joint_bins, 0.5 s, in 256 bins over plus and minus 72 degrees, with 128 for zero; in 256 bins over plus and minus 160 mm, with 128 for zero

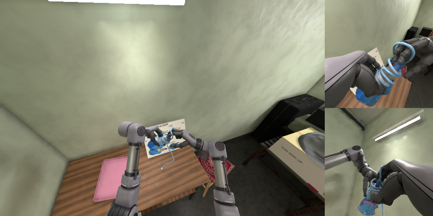R joints 34 1 77 96 -75 -43, 597 -1 498, -9 92 -38, 46 37 80, 43, tips 15 17 125, 23 75 125, 5 75 126, -11 40 66, -27 38 59. L joints 38 -11 91 23 -97 17, 615 63 463, -20 -55 -81, -98 19 11, 35, tips 13 -18 125, 23 -73 126, 5 -64 126, -12 -43 55, -28 -40 50. Torso joints 704. Base. Head 6 40. Camera 245 9 1028, 76 8 -64, 10 -99 0

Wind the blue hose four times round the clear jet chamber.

129 128 129 126 127 130 109 128 128 128 128 128 128 128 128 127 128 128 128 128 128 128 128 128 128 128 128 128 54 128 128 128 128 128 128 128 128 128 128 128 128 128 128 128 128 128 128 128 128 128
